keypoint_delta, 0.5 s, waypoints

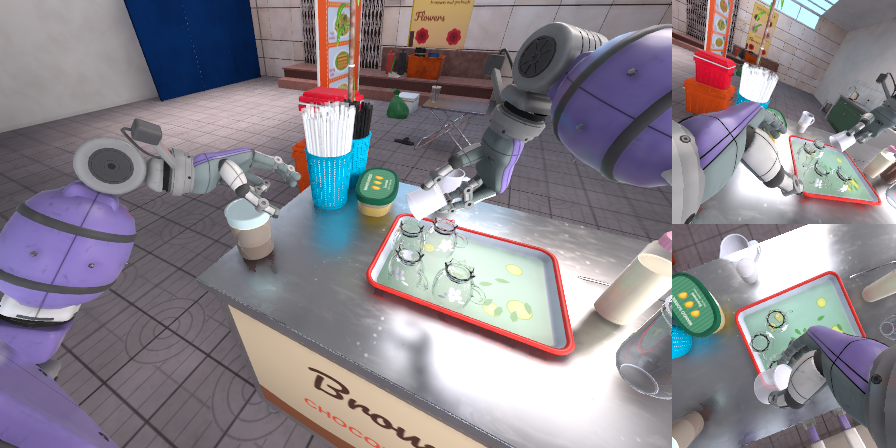R 176 248 403, -76 65 3, 65 74 18, 40, tips 16 16 124, 24 71 125, 6 72 126, -10 42 59. L -89 236 389, 83 54 -14, -21 8 -97, 77, tips 15 -1 125, 23 -93 125, 6 -93 125, -10 -40 66. Camera 456, 0 61 79, 100 0 0

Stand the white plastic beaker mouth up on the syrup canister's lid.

R448533483478421506429416500t500508499i499496500m500495498r500500499 L541546496543414503524421515t500500500i500500500m500500500r500500501
